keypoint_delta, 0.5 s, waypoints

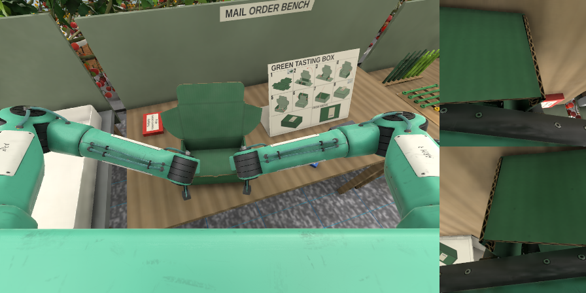R 103 606 365, 12 81 57, -98 20 -7, 22. L -145 607 344, -21 81 55, -98 -20 -7, 22. Base. Head 0 55. Camera 639, 0 82 57, 100 0 0

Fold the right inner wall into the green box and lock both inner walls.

R499504504497500501506499502 L501504504503499502494497501 B500500500
